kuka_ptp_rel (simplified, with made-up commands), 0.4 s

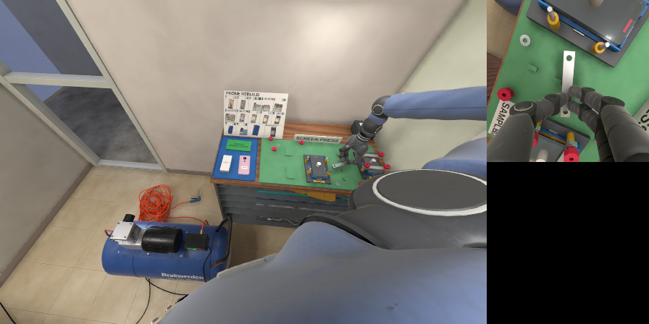R joints 51 95 -87 93 -54 1 98, 407 -861 70, 0 0 -100, 99 -16 0, 0, tips 0 -11 176, 15 10 177, -15 10 178. Torso joints 930. Base. Head -28 52. Camera 120 -48 878, 54 -28 -79, -47 -88 -1

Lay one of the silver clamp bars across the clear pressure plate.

PTP_REL {A1 1.63, A2 2.01, A3 3.33, A4 7.56, A5 -4.83, A6 -2.71, A7 14.22}
GRIP(0.1)
